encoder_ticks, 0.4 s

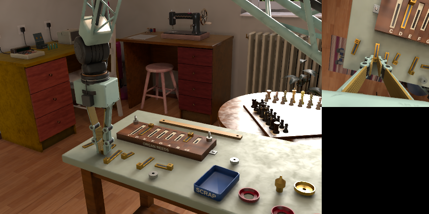R joints 23 59 84 0 37 60, 860 -343 790, 0 0 -100, -99 -12 0, 15. Torso joints 150. Base. Camera 147 381 1326, 51 -78 -37, -85 -53 -4
2304,2718,3003,2052,2474,2734,15,150,0,0,2048

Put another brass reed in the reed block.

2306,2706,3004,2052,2484,2693,8,150,0,0,2048
